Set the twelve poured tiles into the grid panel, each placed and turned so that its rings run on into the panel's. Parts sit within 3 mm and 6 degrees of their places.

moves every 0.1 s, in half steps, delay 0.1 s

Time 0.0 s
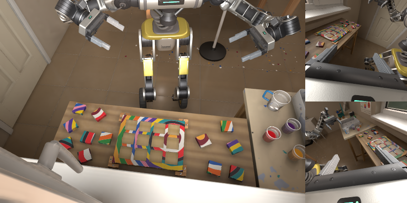C557 R462638411586539466463501407110e391659483 L583655411409537480479502598110e637674483

hold
B505500497
B517500491
B532500483
B544499476
L499502496 B552498472
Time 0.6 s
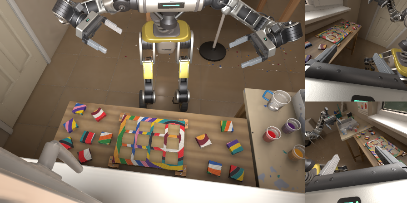C557 R459638404584539463459500409110e391659480 L581655399409537483482502598110e637674473

B554498471
B550499473
B541500478
B528500485
L501498504 B512499493
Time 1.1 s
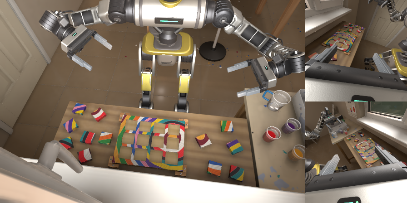C557 R450638383580539455451501413110e389659465 L570656367408537492492502600110e634673433

hold
hold
hold
hold
hold
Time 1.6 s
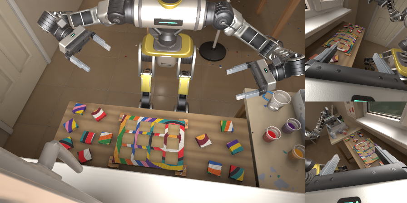C557 R449638383580539454450501413110e389659464 L569655365408537493493502600110e633673429

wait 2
R500500498
R497502495
R496504491500500498500e501506494
R493506487499500496500e504514489
R490506484499498496500e501510487
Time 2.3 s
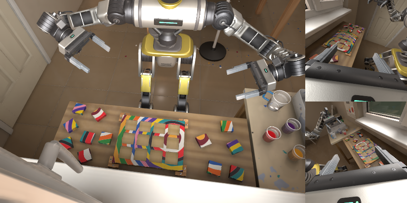C557 R449639382580539454450501413110e389659463 L569655365407537493493502600110e633674429

R492510481501498496500e501508485
R491512478501498496500e502510483
R492514473501498496500e502512481
R491518469501498494500e503514477
R492522467501496496500e502514475
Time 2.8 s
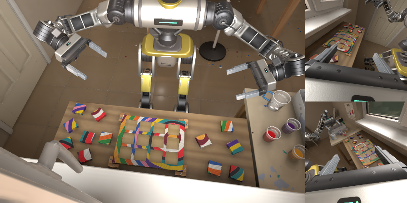C557 R446641376583535456452503412110e389662459 L569655365408537493493502600110e633673429

R496526464501496496500e503512470
R500528463502496498500e505512468
R501532461502494498500e505510466
R503536460502492500500e504508464
R507538457502492502500e505506460
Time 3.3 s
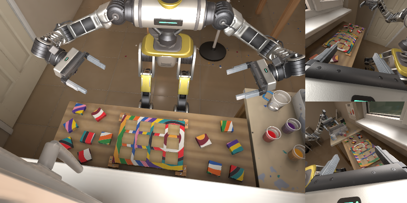C557 R445649366586533460456506410110e390665450 L569655365408537492493502600110e633673429

R511540458503492503500e505502458
R513544460503492505500e505498458
R515546460504492507500e505494458
R516546461502492510500e505490458
R514546464503490512500e505488460
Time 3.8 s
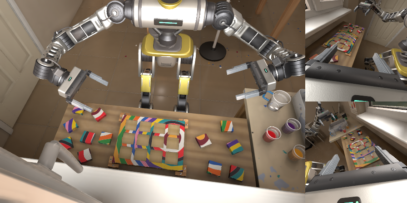C557 R448660354588537469464507407110e392666438 L569655365408537493493502600110e633674429

R511546467503490514500e505484460
R509546469503490514500e505480460
R508544472502492516500e506480462
R502542473502492518500e506478464
R497540476502492518500e505476468
